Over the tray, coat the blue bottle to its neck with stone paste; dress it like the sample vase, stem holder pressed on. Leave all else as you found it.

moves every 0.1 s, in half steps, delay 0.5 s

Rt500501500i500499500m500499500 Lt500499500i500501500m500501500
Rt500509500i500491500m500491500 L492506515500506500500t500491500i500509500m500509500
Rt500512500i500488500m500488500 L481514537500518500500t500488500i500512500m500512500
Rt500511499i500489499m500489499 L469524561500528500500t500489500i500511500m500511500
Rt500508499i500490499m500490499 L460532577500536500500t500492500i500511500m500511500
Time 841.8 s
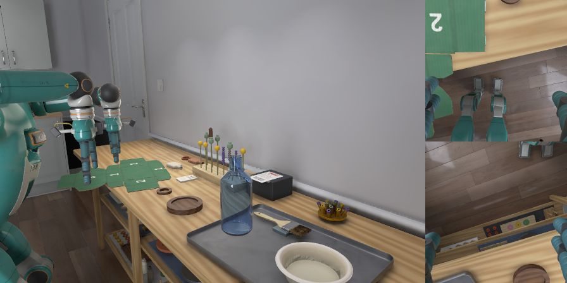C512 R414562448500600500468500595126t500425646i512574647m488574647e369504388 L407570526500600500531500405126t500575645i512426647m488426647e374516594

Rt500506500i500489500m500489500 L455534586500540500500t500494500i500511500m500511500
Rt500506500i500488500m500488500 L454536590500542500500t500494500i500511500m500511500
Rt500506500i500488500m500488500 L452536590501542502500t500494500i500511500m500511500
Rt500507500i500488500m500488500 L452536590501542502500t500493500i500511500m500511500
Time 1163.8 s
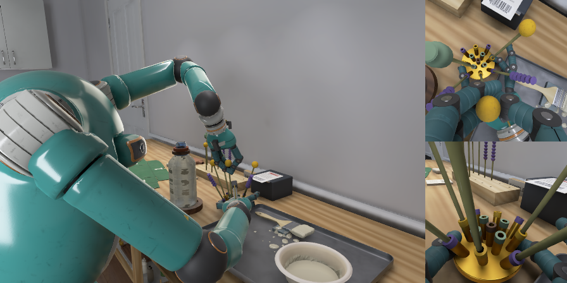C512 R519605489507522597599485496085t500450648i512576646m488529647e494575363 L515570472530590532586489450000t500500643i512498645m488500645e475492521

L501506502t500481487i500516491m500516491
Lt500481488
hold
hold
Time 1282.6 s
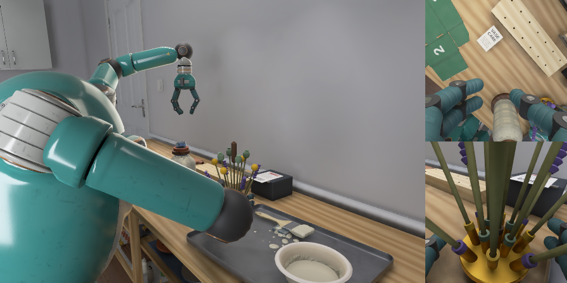C512 R517605490537523590593485465110t500437646i512567647m488561648e506560371 L474532555499600500598501479030t500524646i512478647m488477647e401490549

Rt500508497m500491497
Rt500509497m500491497
Rt500511496m500489496
Rt500513495m500488496
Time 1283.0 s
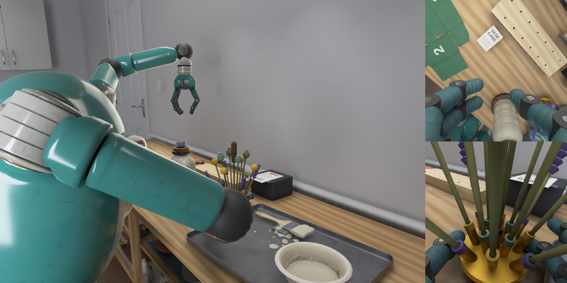C512 R517605490537523590593485465080t500455649i512567647m488538649e506560371 L474532555499600500598501479030t500524646i512478647m488477647e401490549

Rt500516495m500486497
Rt500518495m500484498
hold
hold
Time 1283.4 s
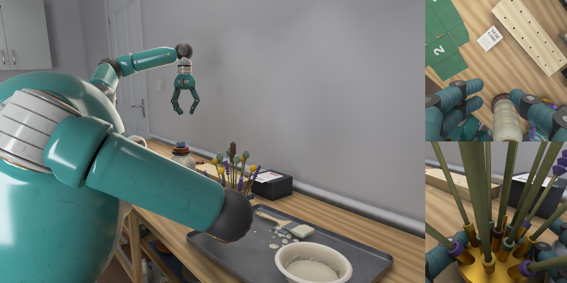C512 R517605490537523590593485466072t500461646i512567647m488533646e506560371 L474532555499600500598501479030t500524646i512478647m488477647e401490549

Rt500499503m500494501
Rt500498505m500490501
Rt500499505m500487500
Rt500502504m500485499
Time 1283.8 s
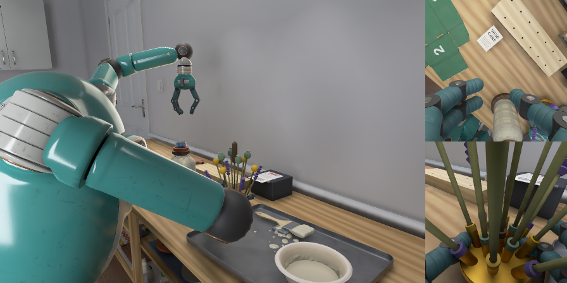C512 R517605490537523590593485466069t500465643i512567647m488535646e506560371 L474532555499600500598501479030t500524646i512478647m488477647e401490549

Rt500507500m500484497
Rt500512497m500484496
hold
hold
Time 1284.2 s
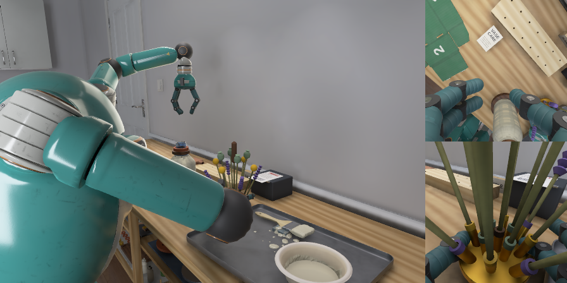C512 R517605490537523590593485465072t500461647i512567647m488534648e506560371 L474532555499600500598501479030t500524646i512478647m488477647e401490549

hold
hold
hold
hold
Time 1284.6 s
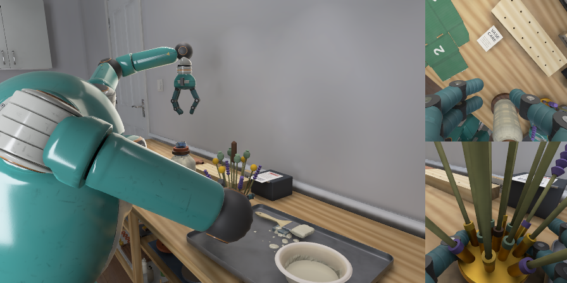C512 R517605490537523590593485465072t500461648i512567647m488532648e506560371 L474532555499600500598501479030t500524646i512478647m488477647e401490549

hold
hold
R500476500
R498452500
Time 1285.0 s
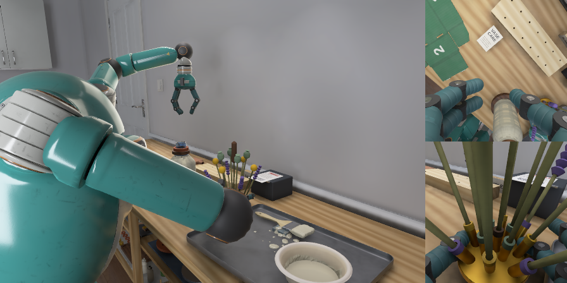C512 R517605490537523590593485465071t500461647i512567647m488532648e506560371 L474532555499600500598501479030t500524646i512478647m488477647e401490549

R498436501
R496432501500496500500
R493420503502490500500
R489410504502484500500
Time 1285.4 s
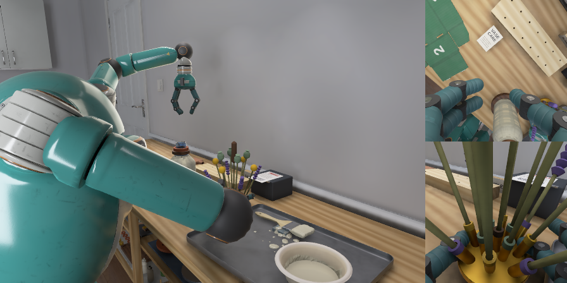C512 R517605490537523590593485465071t500461647i512567647m488532648e506560371 L474532555499600500598501479030t500524646i512478647m488477647e401490549

R486404505500482500500
R485400505500480500500e529394501
R485400505500480500500e523374507
R485402505500480500500e512368511
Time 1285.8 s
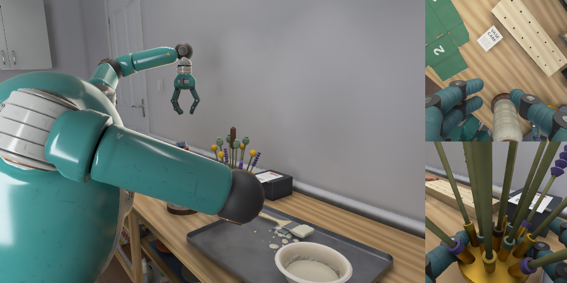C512 R516591490536523591593485467071t500461647i512567647m488532647e510551370 L474532555499600500598501479030t500524646i512478647m488477647e401490549

R486402507500480500500e500372508
R484402507498480500500e493382504
R486402505498482500500e486394499
R485404505500482500500e483408494
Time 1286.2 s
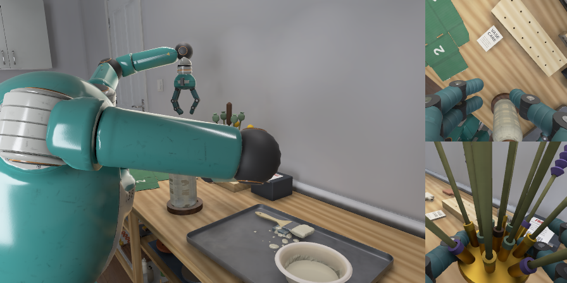C512 R513570491523522595597485480071t500461647i512567647m488532647e517533369 L474532555499600500598501479030t500524646i512478647m488477647e401490549

R482400506500480498500e482424490
R480408508500478500500e489452485
R468410513500476500500e496482489
R457422519500474500500
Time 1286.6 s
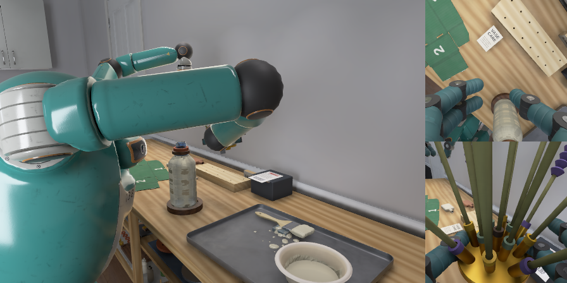C512 R510549493509523597599485495071t500461647i512567647m488532647e517505370 L474532555499600500598501479030t500524646i512478647m488477647e401490549

R441434523500472500500
R435454524500474500500
R442470521502478500500
R455482518502484500500
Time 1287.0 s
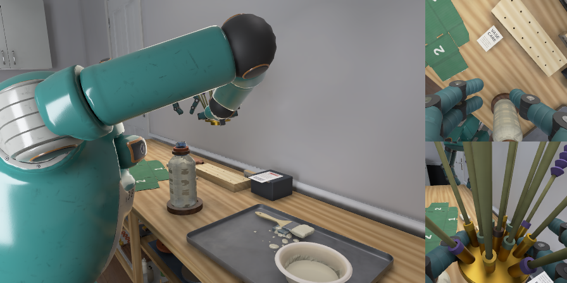C512 R505528494494523597598485510071t500461647i512567647m488532647e514489368 L474532555499600500598501479030t500524646i512478647m488477647e401490549

R477492511500492500500
R491496504500496500500
hold
hold
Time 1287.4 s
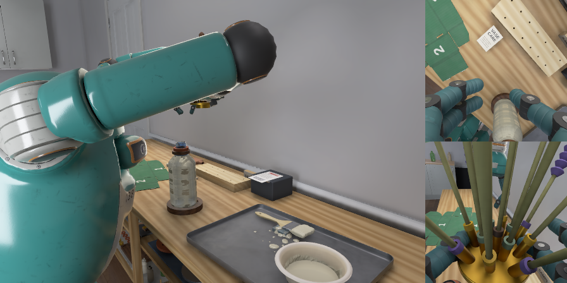C512 R492516499475523594595485529071t500461647i512567647m488532647e515491370 L474532555499600500598501479030t500524646i512478647m488477647e401490549

hold
hold
hold
hold
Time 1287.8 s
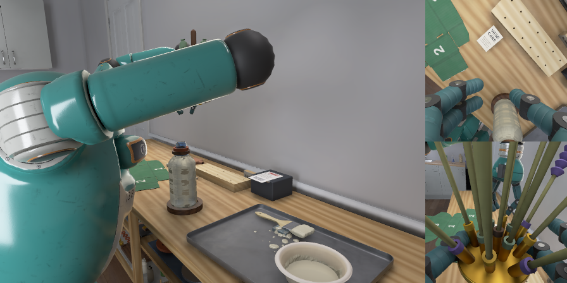C512 R487514501470523592593485534071t500461647i512567647m488532647e515494374 L474532555499600500598501479030t500524646i512478647m488477647e401490549

hold
R497524497502500500500
R493552496
R490578498503500503500
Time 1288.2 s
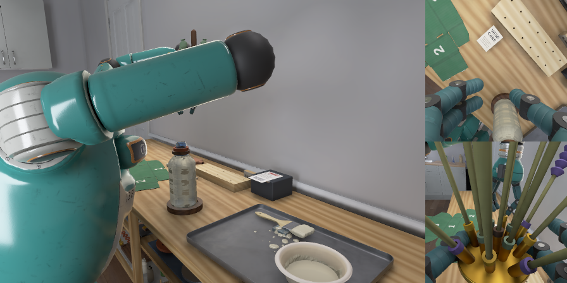C512 R488514501470523593593485534071t500461647i512567647m488532647e515494374 L474532555499600500598501479030t500524646i512478647m488477647e401490549

R486586497
R483588494504500501500
R479576493504500501500
R469558491
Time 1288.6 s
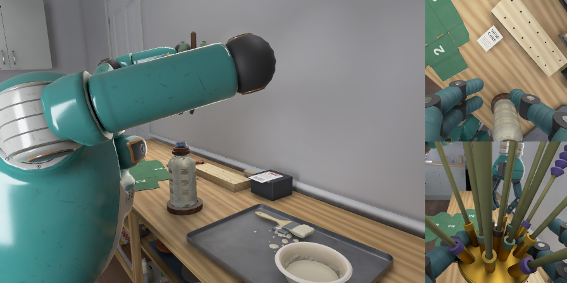C512 R487518501470522593593485534071t500461647i512567647m488532647e515495374 L474532555499600500598501479030t500524646i512478647m488477647e401490549

R461534489502500500500
R460518487
R464512487
R479504493
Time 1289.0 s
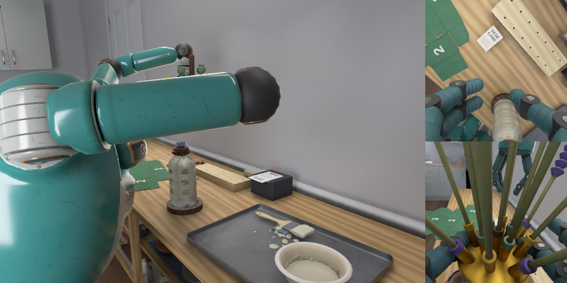C512 R484535500469519593593485534071t500461647i512567647m488532647e517508374 L474532555499600500598501479030t500524646i512478647m488477647e401490549

hold
hold
hold
hold
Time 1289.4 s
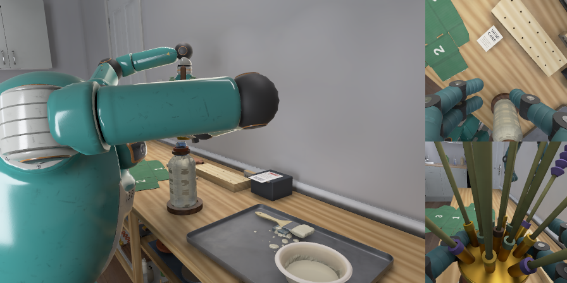C512 R476543497469518594593485533071t500461647i512567647m488532647e517510375 L474532555499600500598501479030t500524646i512478647m488477647e401490549

hold
hold
hold
R498500500
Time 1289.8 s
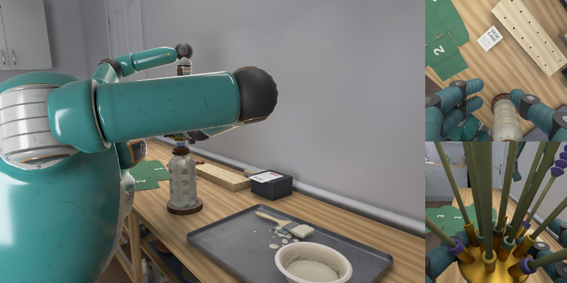C512 R474543497469518593593485533071t500461647i512567647m488532647e517508376 L474532555499600500598501479030t500524646i512478647m488477647e401490549

R496502499
R496506499
R496508499
R498508500
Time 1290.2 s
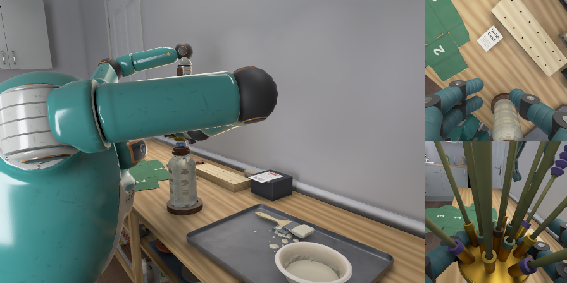C512 R474543497469518593593485533071t500461647i512567647m488532647e517508376 L474532555499600500598501479030t500524646i512478647m488477647e401490549

R500508500
R502510499
R500510498
R500510500
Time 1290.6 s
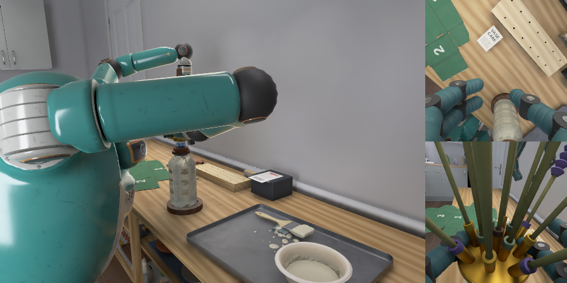C512 R474544497469518593593485533071t500461647i512567647m488532647e517508377 L474532555499600500598501479030t500524646i512478647m488477647e401490549

R500510500
R500510500t500506497m500499499
R500510500t500509495m500498498
R500508500t500510495m500497497
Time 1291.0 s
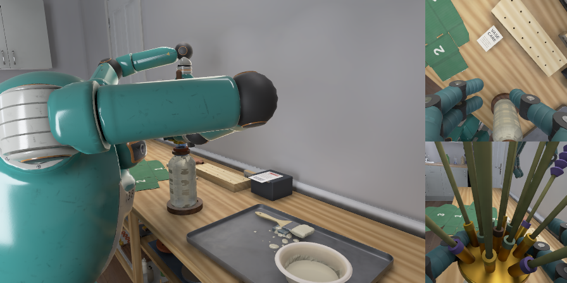C512 R474546497469518593593485533071t500461647i512567647m488532647e517510377 L474532555499600500598501479030t500524646i512478647m488477647e401490549

R502508500t500512495m500493497
R502508500t500512497m500488498
Rt500512499m500483499
hold
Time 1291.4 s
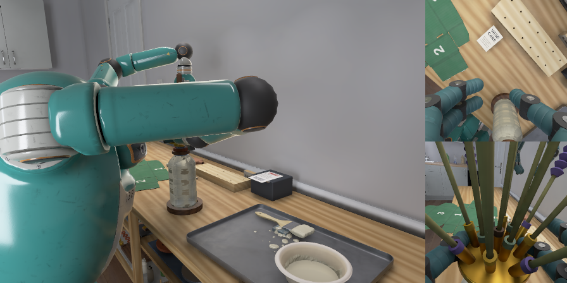C512 R474548497469518593593485534071t500462646i512567647m488533647e517512377 L474532555499600500598501479030t500524646i512478647m488477647e401490549

hold
hold
R502512500498500500500t500500502m500494500
R502518500m500491500
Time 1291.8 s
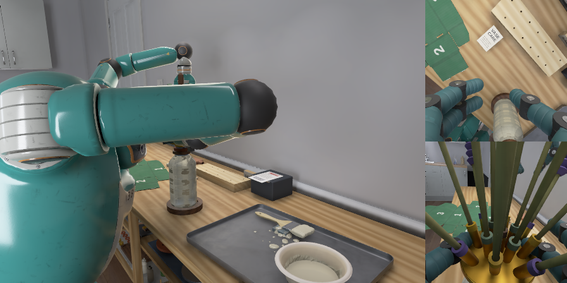C512 R473548497469517594593485533069t500465643i512567647m488536645e517513377 L474532555499600500598501479030t500524646i512478647m488477647e401490549

R502522500t500501503m500488499
R500526500t500504502m500486498
R500530500t500507500m500485497
R500532500t500510498m500484496
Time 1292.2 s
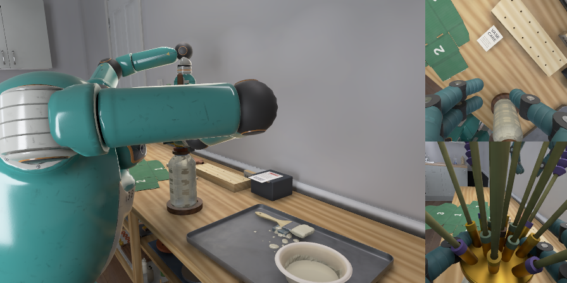C512 R473548497469517594593485533070t500464645i512567647m488535647e517513377 L474532555499600500598501479030t500524646i512478647m488477647e401490549

R500538500
R500542500
hold
hold
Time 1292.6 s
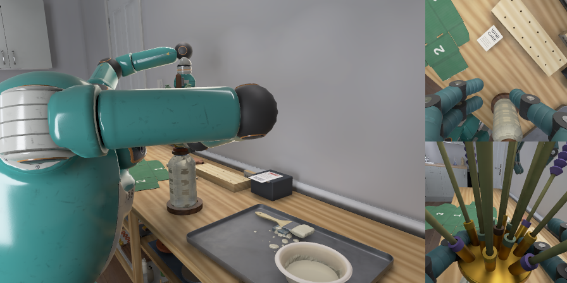C512 R474549497469516594593484533071t500462648i512567647m488533647e517515377 L474532555499600500598501479030t500524646i512478647m488477647e401490549

R502532500t500502498m500495499
R500524500t500504497m500493499
R500516500t500505497m500491499
R500508498t500507497m500489499
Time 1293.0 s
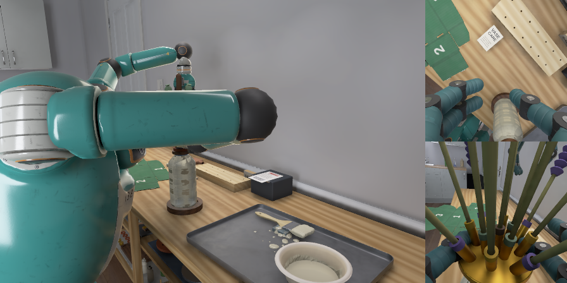C512 R473549497470515594593484532070t500463647i512567647m488534647e517517376 L474532555499600501598501479030t500524646i512478647m488477647e401490549

R500500498t500510498m500487499
R500492498t500512499m500485499
R500492500
hold
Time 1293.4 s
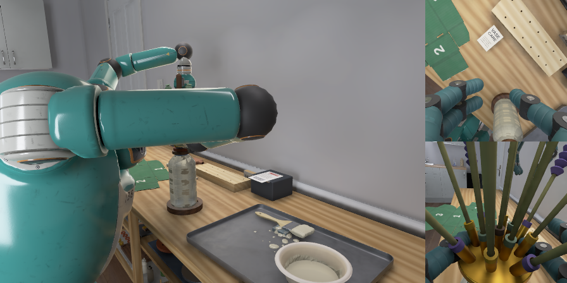C512 R474549497470516594593484532071t500462645i512567647m488534646e517516377 L474532555499600500598501479030t500524646i512478647m488477647e402490549

hold
hold
hold
hold
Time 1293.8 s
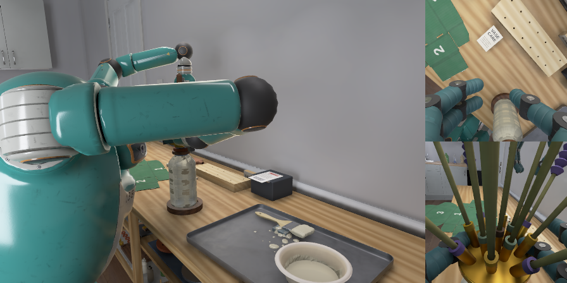C512 R474549497470518593593485533070t500462645i512567647m488533647e517512377 L474532555499600500598501479030t500524646i512478647m488477647e401490549

hold
hold
hold
hold
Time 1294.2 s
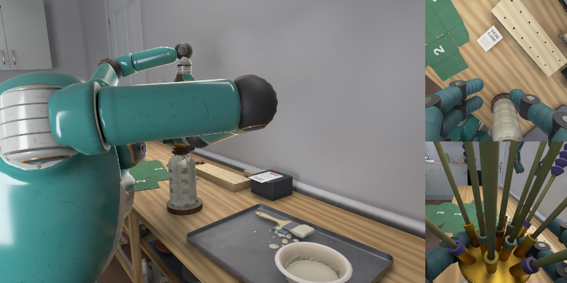C512 R474548497469518593593485534070t500462645i512567647m488533648e517511377 L474532555499600500598501479030t500524646i512478647m488477647e401490549

hold
hold
hold
hold
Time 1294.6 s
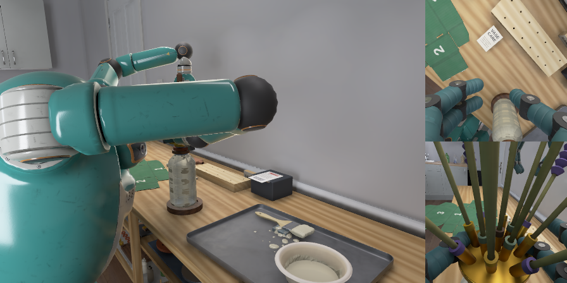C512 R474548497469518593593485534070t500462645i512567647m488533648e517512377 L474532555499600500598501479030t500524646i512478647m488477647e401490549

hold
R500502500
R500506500
R500508498
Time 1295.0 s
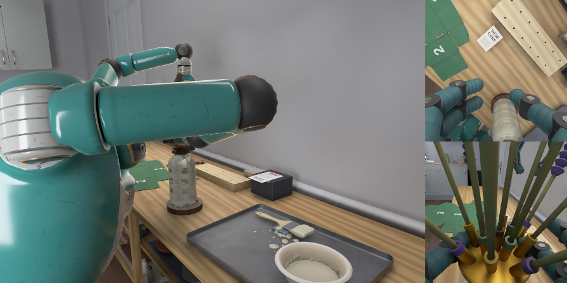C512 R474548497469518593593485534070t500462645i512567647m488533648e517512377 L474532555499600500598501479030t500524646i512478647m488477647e401490549

R499510498
hold
hold
hold
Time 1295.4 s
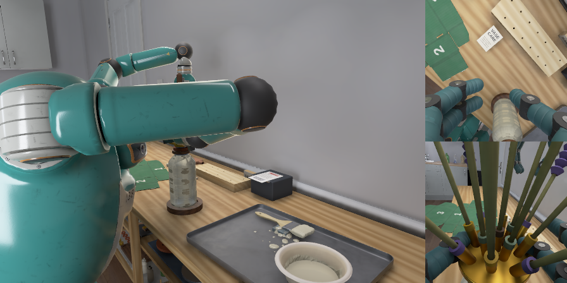C512 R474548497469518593593485533070t500463645i512567647m488533648e517512377 L474532555499600500598501479030t500524646i512478647m488477647e401490549

R498506500
hold
hold
Rt500501500m500498499
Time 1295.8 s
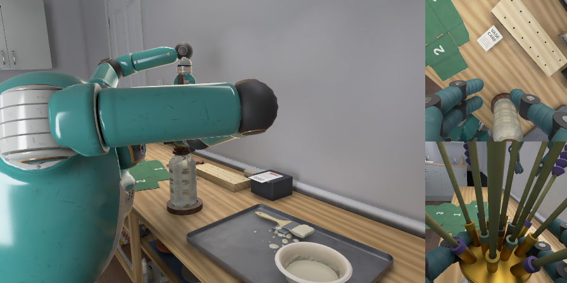C512 R474549497470517594593484533070t500463645i512567647m488534648e517513377 L474532555499600500598501479030t500524646i512478647m488477647e401490549

Rm500499500
Rt500499500i500501500m500500501
Rt500498500i500502500m500501500
Rt500496500i500504500m500502500
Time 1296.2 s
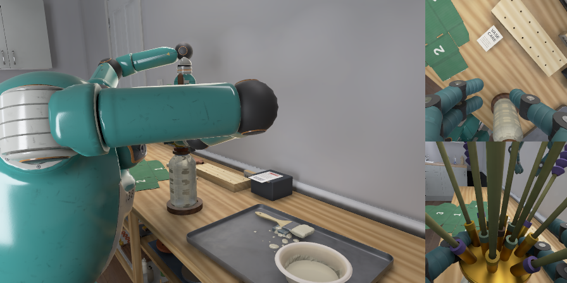C512 R474549497470517594593485533070t500463645i512567647m488533648e517513377 L474532555499600500598501479030t500524646i512478647m488477647e402490549

R500504500t500495500i500505500m500503499
R502504500t500479500i500505500m500518499
Rt500466499m500533497
R502504500t500466496m500528498
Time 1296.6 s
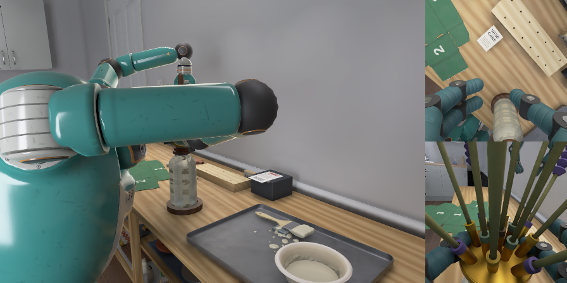C512 R474549497469517594593485533072t500463645i512567647m488536648e517513377 L474532555499600500598501479030t500524646i512478647m488477647e401490549

Rt500484498m500515498
Rt500498501m500503500
R500500500t500505502
hold
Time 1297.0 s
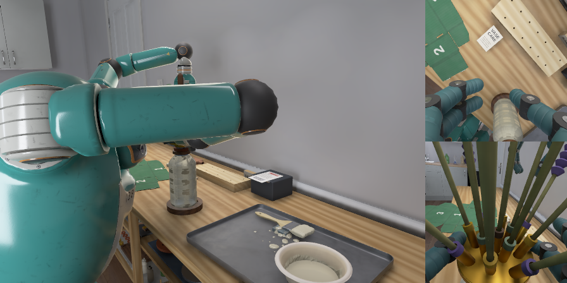C512 R474549497469518593593485533093t500450646i512574646m488546648e517513377 L474532555499600500598501479030t500524646i512478647m488477647e401490549

hold
hold
hold
Ri500499500
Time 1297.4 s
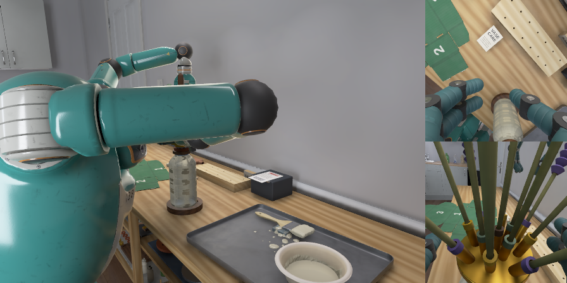C512 R474549497469518593593485534126t500428645i512574647m488567646e517513377 L474532555499600500598501479030t500524646i512478647m488477647e401490549

Ri500497500
R505498487i500495500
R512494468i500494500
R516490450
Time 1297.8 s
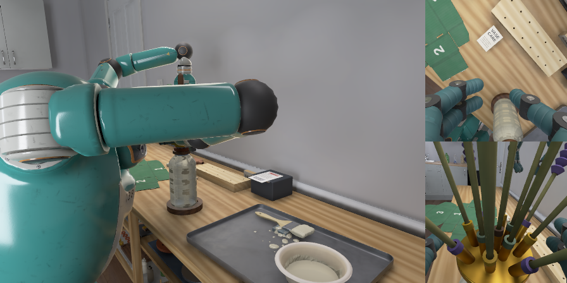C512 R474549497469518593593485533122t500431645i512574647m488567647e517513377 L474532555499600500598501479030t500524646i512478647m488477647e401490549

R517490444
R520488439
R523486429
R526486424
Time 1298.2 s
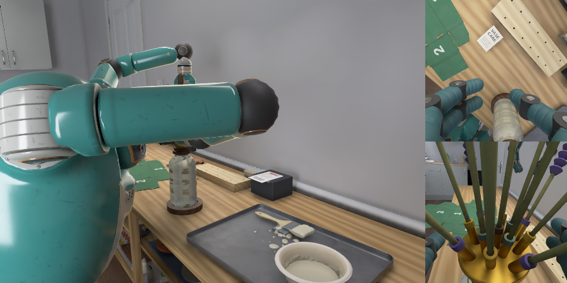C512 R475548495469518593593485533120t500432645i512570647m488567647e517513376 L474532555499600500598501479030t500524646i512478647m488477647e401490549

R526486422
R522486431
R516490448
R509494469
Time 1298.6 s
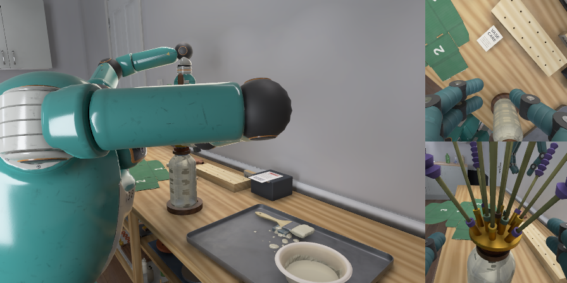C512 R479546482470518594593485533118t500432645i512567647m488567647e519513363 L474532555499600500598501479030t500524646i512478647m488477647e401490549

hold
hold
hold
R502500500
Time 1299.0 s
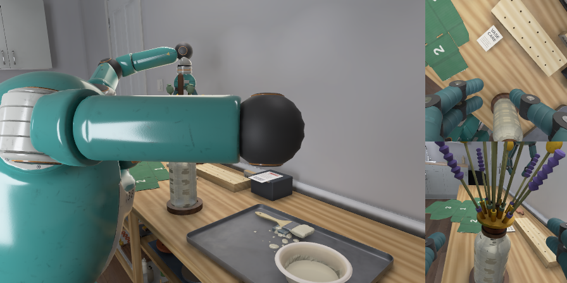C512 R484543467470518593593485533118t500432645i512567647m488567647e518517343 L474532555499600500598501479030t500524646i512478647m488477647e401490549

hold
hold
hold
hold
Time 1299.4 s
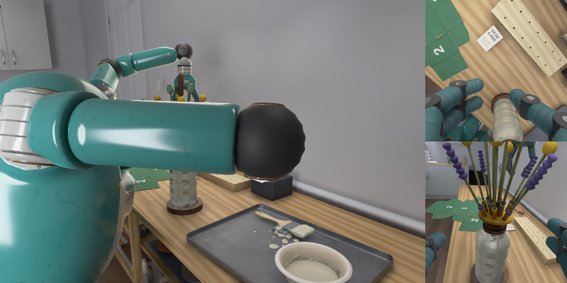C512 R485542464469518593593485534118t500432645i512567647m488567647e517520338 L474532555499600500598501479030t500524646i512478647m488477647e401490549

hold
hold
hold
hold
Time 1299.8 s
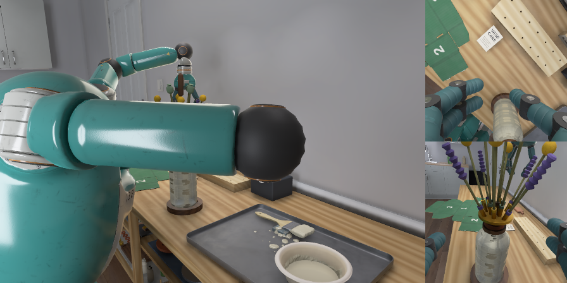C512 R485542464469518593593485534118t500432645i512567647m488567647e516520337 L474532555499600500598501479030t500524646i512478647m488477647e401490549

hold
hold
hold
hold
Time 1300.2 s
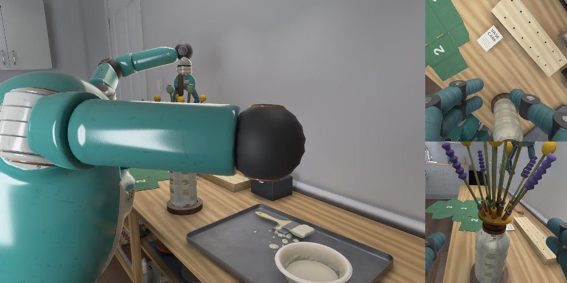C512 R485542464469518593593485534118t500432645i512567647m488567647e516520337 L474532555499600500598501479030t500524646i512478647m488477647e401490549

hold
hold
hold
hold
